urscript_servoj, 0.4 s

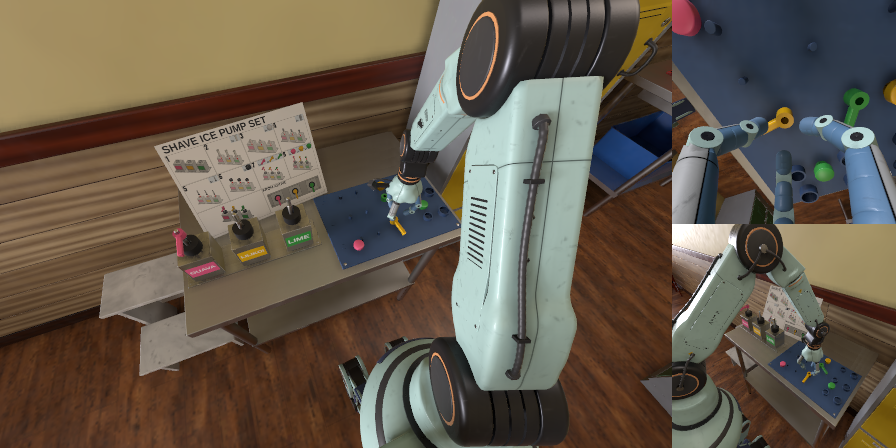R joints 21 29 113 5 31 30, 406 -161 61, 0 0 -100, 58 -82 0, 38, tips 0 -27 146, 23 13 146, -23 13 147. Torso joints 274. Base. Head -21 57. Camera 38 185 703, 51 -20 -84, -36 -93 0
servoj([0.3590, 0.5042, 1.9739, 0.0900, 0.5338, 0.5224])
rq_move(187)
set_thumb([0.000, -0.027, 0.146])
set_index([0.023, 0.013, 0.146])
set_middle([-0.023, 0.013, 0.147])
set_torso([0.274])
set_base([0.000, 0.000, 0.0000])
set_head([-0.3707, 0.9907])

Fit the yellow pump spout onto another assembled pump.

servoj([0.3549, 0.5515, 1.9736, 0.0965, 0.4859, 0.5189])
set_thumb([0.000, -0.028, 0.146])
set_index([0.024, 0.014, 0.146])
